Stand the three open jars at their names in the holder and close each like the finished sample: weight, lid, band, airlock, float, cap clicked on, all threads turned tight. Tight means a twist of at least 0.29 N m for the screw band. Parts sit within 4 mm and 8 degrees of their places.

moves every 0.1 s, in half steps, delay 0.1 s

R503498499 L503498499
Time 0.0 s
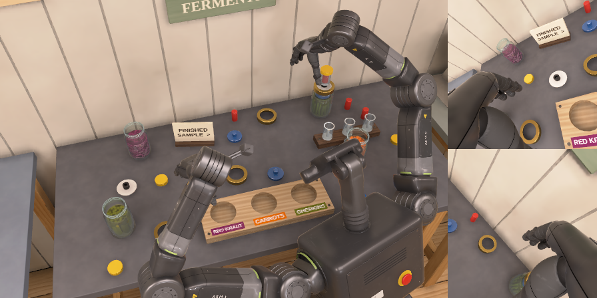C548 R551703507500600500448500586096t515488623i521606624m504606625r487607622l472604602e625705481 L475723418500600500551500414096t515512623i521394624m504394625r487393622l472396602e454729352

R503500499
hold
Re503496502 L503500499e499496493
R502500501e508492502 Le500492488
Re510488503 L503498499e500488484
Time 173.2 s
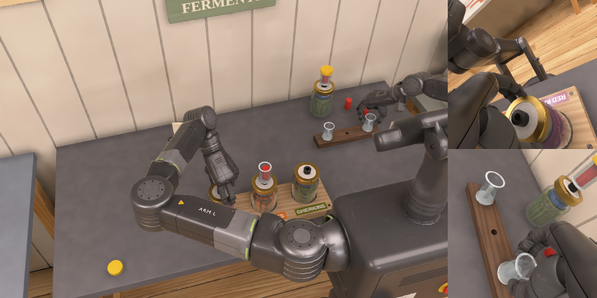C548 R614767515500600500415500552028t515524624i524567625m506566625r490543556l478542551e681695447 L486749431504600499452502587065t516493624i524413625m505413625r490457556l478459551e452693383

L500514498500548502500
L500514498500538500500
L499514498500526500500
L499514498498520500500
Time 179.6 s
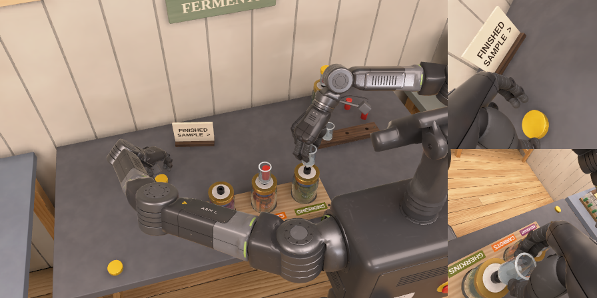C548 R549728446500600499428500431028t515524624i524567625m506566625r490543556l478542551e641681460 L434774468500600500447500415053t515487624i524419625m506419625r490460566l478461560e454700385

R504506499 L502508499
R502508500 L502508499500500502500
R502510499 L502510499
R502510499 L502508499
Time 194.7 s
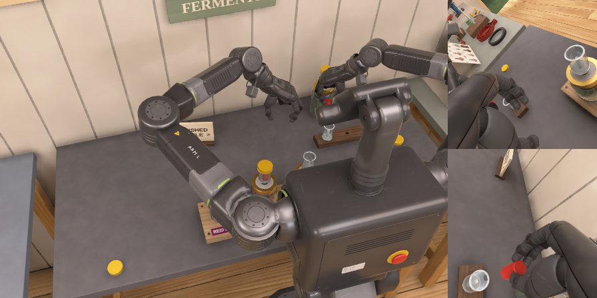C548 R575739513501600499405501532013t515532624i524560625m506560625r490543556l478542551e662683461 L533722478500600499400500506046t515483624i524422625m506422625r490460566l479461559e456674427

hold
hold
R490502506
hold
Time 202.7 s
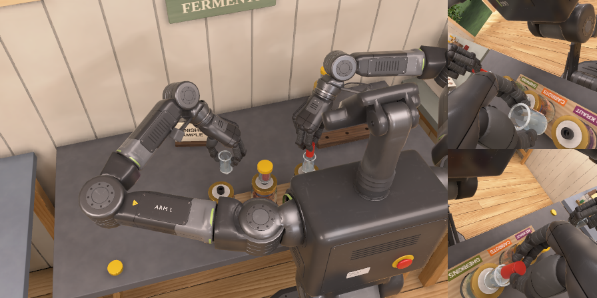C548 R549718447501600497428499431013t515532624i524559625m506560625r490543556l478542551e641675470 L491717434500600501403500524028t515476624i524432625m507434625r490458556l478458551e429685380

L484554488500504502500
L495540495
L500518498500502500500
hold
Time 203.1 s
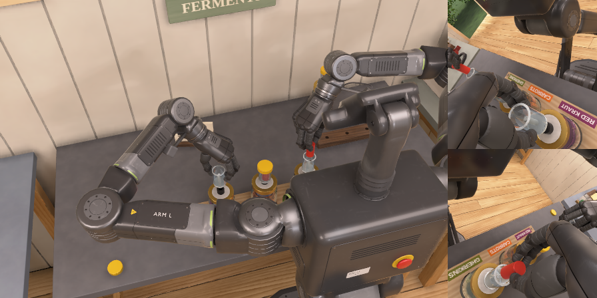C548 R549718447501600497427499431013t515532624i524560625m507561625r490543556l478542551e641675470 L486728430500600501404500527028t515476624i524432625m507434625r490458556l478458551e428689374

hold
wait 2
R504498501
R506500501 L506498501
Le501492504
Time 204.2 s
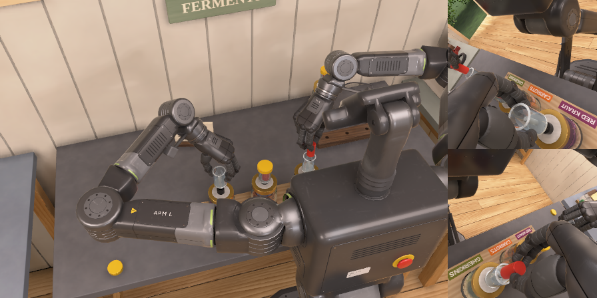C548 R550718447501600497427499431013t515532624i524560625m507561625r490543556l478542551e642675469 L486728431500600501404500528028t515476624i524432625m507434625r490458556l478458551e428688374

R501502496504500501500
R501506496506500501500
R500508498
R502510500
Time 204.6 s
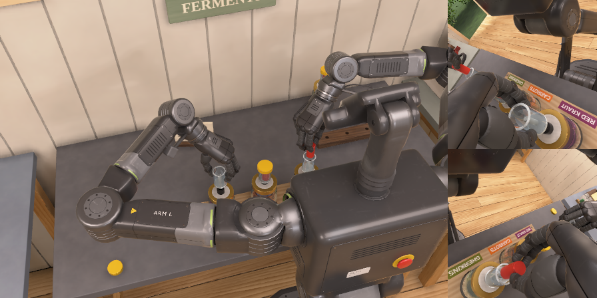C548 R550719447501600500427500431013t515532624i524560625m507561625r490543556l478542551e642675469 L486728431500600501404500528028t515476624i524432625m507434625r490458556l478458551e428688374

R504510499
R504510499
R502510499
R502510499
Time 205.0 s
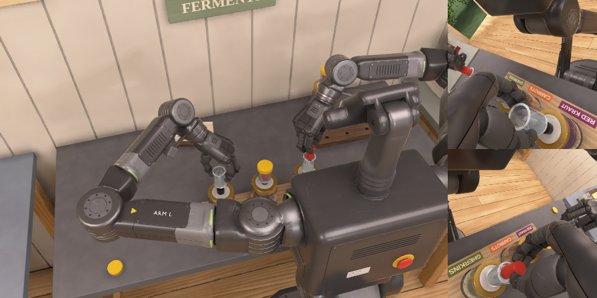C548 R550721447501600500427501431013t515532624i524560625m507561625r490543556l478542551e642676470 L486728431500600501404500528028t515476624i524432625m507434625r490458556l478458551e428688374

R502510499
R502510500
R502510500
R502510499
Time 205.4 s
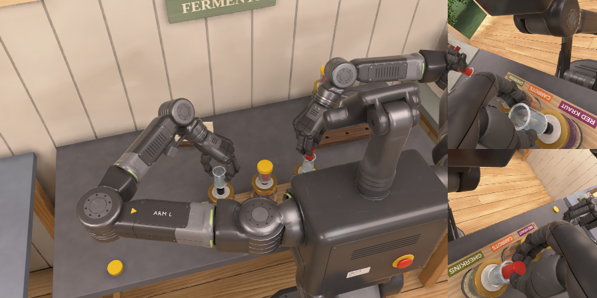C548 R550723447501600500427501431013t515532624i524560625m507561625r490543556l478542551e642677470 L486728431500600501404500528028t515476624i524432625m507434625r490458556l478458551e428688374

R502510499
R502510499
R504510501
R504510499
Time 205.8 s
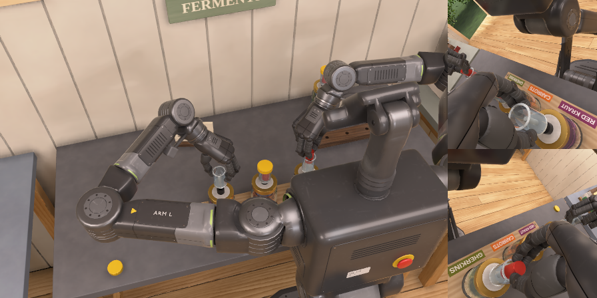C548 R550726447501600500427501431013t515532624i524560625m507561625r490543556l478542551e642678470 L486728431500600501404500528028t515476624i524432625m507434625r490458556l478458551e428688374

R502510499
R502506499
hold
hold
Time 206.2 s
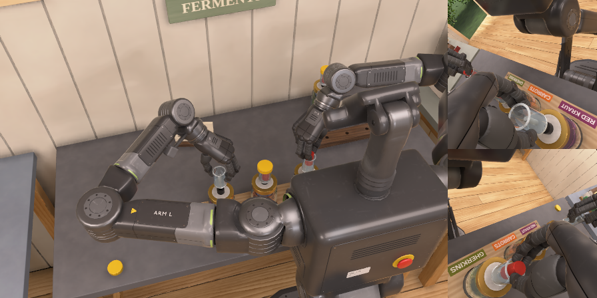C548 R550727447501600500427501431013t515532624i524560625m507561625r490543556l478542551e642679470 L486728431500600501404500528028t515476624i524432625m507434625r490458556l478458551e428688374

Rt504520493i497487495m499493497
Rt502510497i498494498m500497499
Rt499500500i501500500m501500500
Rt499499500i501501500m500501500
Rt500499500i500501500m500502500
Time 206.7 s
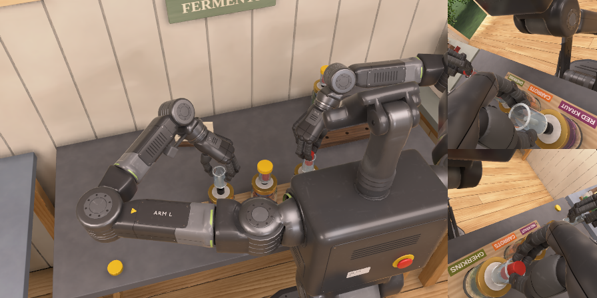C548 R550727447501600500427501431014t516532624i523560625m507561625r490543556l478542551e642679470 L486728431500600501404500528028t515476624i524432625m507434625r490458556l478458551e428688374

Rt500499500i499502500m500502500
Rt500497500i500503500m500504500
Rt500493500i500508500m500507500r500499502l500499501
Rt500495500r500498506l501498505
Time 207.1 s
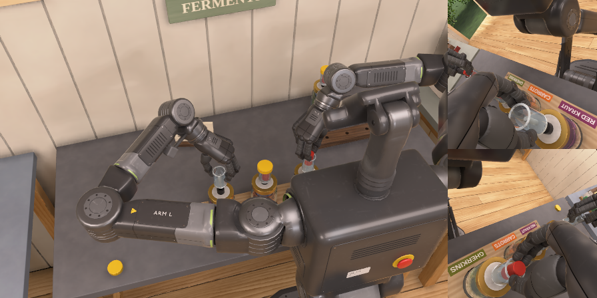C548 R550727447501600500427501431020t515529625i524563626m507564625r490543556l478542551e642679470 L486728431500600501404500528028t515476624i524432625m507434625r490458556l478458551e428688374

Ri500504500m499503500r500498504l501498504
Rr500497504l501499506
Rr500499505
Rl500500504
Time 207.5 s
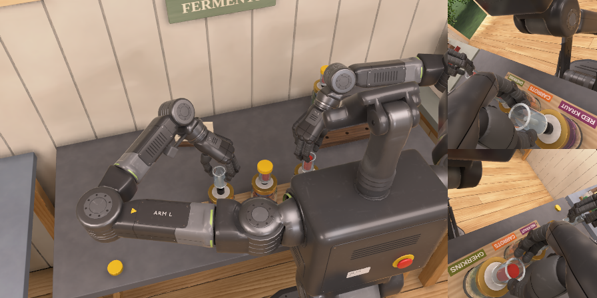C548 R550727447501600500427501431030t515524625i524569626m507569625r490541560l478540555e642679470 L486728431500600501404500528028t515476624i524432625m507434625r490458556l478458551e428688374

hold
Rr500500502
hold
hold
R505488503
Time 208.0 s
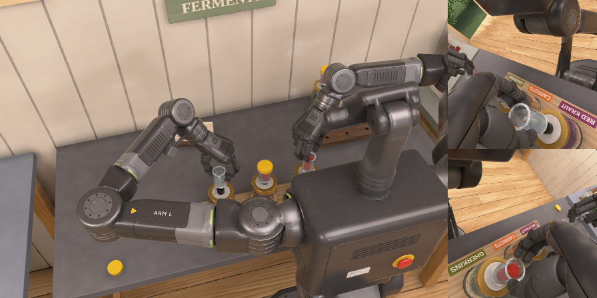C548 R550727447501600500427501431030t515524625i524569626m506569625r490540566l478539559e642679470 L486728431500600501404500528028t515476624i524432625m507434625r490458556l478458551e428688374

R512470511500502502500e512484493
R527468531500506502500i500501500m500501500
R546482557500512500500
R564506582500518500500
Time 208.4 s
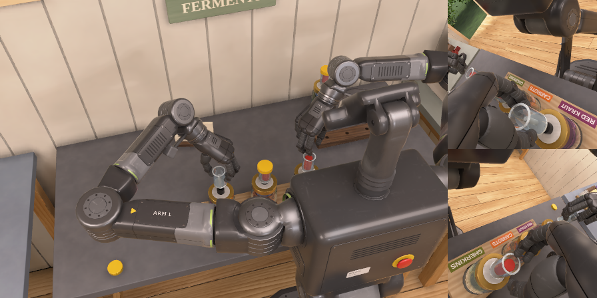C548 R553723451500600500426500433031t515524625i524570626m506570625r490540566l478540559e645677469 L486728430500600501404500528028t515476624i524432625m507434625r490458556l478458551e428688374

R578522602500522500500
R586536610500524500500e567528469
R588540610500526500500e561522468
R586544610500528498500
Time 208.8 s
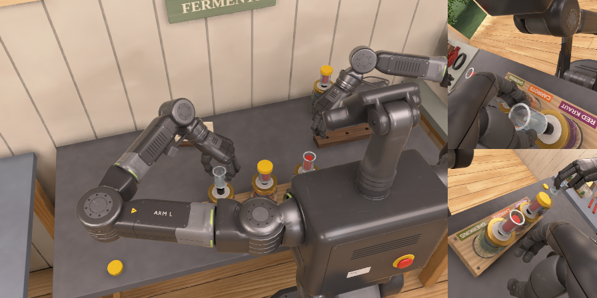C548 R567728470500600500417499445031t515524625i524570626m506570625r490540566l478540559e657682464 L486728431500600501404500528028t515476624i524432625m507434625r490458556l478458551e428688374

R583544607500530498500
R581546606500530500500
R584548609502530500500e522520485
R584552609502530499500
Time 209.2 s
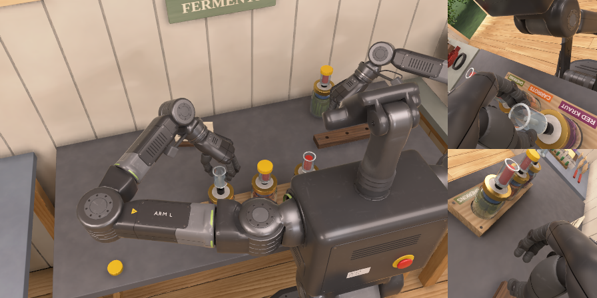C548 R583737491499600499407499462031t515524625i524570626m506570625r490540566l478540559e666687459 L486728431500600501404500528028t515476624i524432625m507434625r490458556l478458551e428689374

R582552609502530499500
R580554604500530500500
R580556604500528500500
R576558601502526499500e472524520
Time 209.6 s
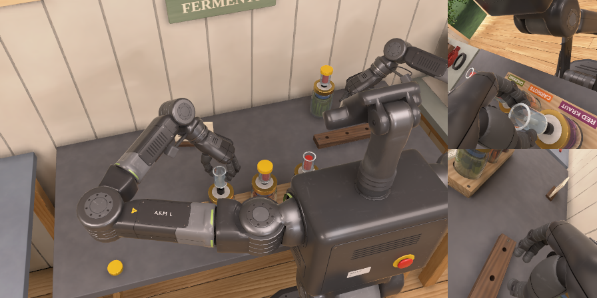C548 R599747513499600499402499482031t515524625i524570626m506570625r490540566l478540559e667692458 L487728431500600501404500528028t515476624i524432625m507434625r490458556l478458551e428689374

R570558593502524499500e463524526
R559554580502520499500e459526525
R548554563502516500500e457530524
R532546545502512500500
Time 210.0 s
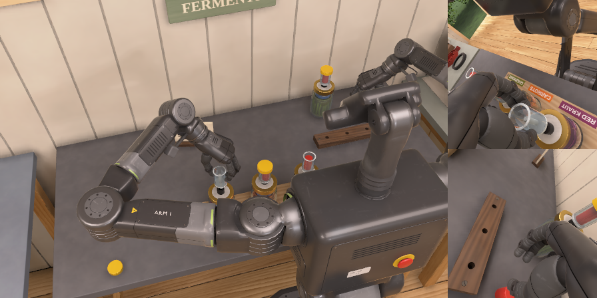C548 R611758529499600499400499496031t515524625i524570626m506570625r490540566l478540559e660697462 L487728431500600501404500528028t515476624i524432625m507434625r490458556l478458551e428688374

R518536527
R509524513502504499500
R501510502
R500500500
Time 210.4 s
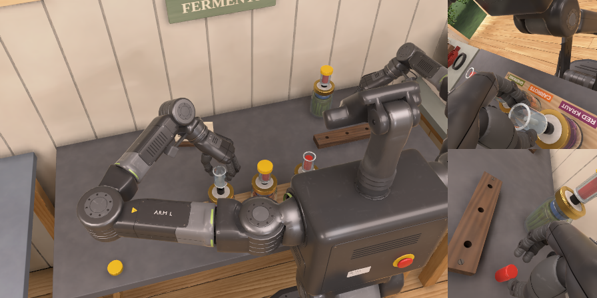C548 R616766535499600500400499501031t515524625i524570626m506570625r490540566l478540559e654702465 L487728431500600501404500528028t515476624i524432625m507434625r490458556l478458551e428688374

hold
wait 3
R499496498
R497496497
hold
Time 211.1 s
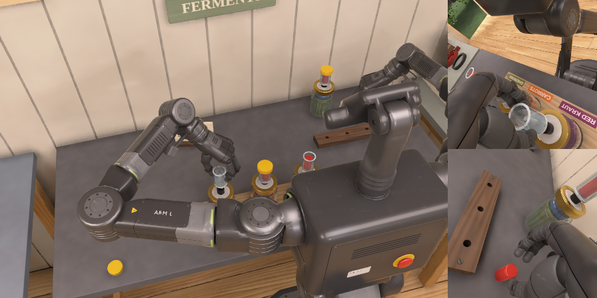C548 R616766536499600500400499502031t515524625i524570626m506570625r490540566l478540559e654702465 L486728431500600501404500528028t515476624i524432625m507434625r490458556l478458551e428688374

hold
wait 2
R502500499
R505504497498500500500
R505508497 L500500500498500501500
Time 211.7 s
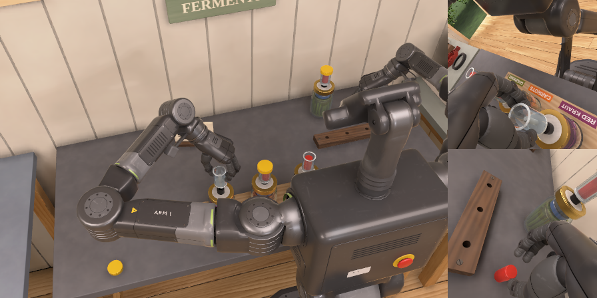C548 R615766536500600500400500502031t515524625i524570626m506570625r490540566l478540559e654702465 L487728431500600501404500528028t515476624i524432625m507434625r490458556l478458551e428688374

R502510499 L498504501497500503500
R500510498 L498508501
R500510498 L500510500
R500510498 L500510498
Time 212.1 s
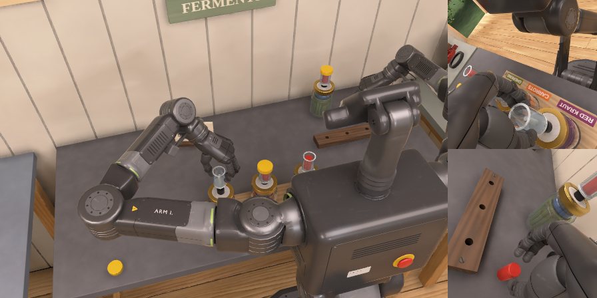C548 R616768535500600499400500501031t515524625i524570626m506570625r490540566l478540559e653703466 L486730431499600499404499528028t515476624i524432625m507434625r490458556l478458551e428689375

R500510498t500505500i500496500m500497500 L501508496
R500510498t500506500i500494500m500495500 L500508498i500509497m499510497r500499499
R502508499t500506500i500494500m500495500 L500510498
Rt500505500i499494500m500495500 L500510498
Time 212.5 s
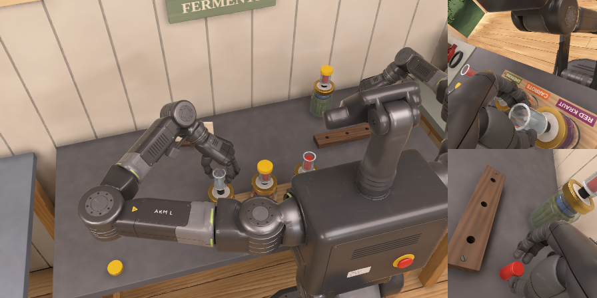C548 R616771535500600499400500502023t515528625i524566626m506567625r490540566l478540559e653704466 L486732431499600499404499528028t515476624i524432625m506434625r490458556l478458551e428689375

R500500498t500505500i499494500m500495500 L500508498
Rt500505500i500494500m500495500 L500508498
Rt500500499i500499500m500495500 L501510496
Rt501507498i499496499m500498499 L501510496
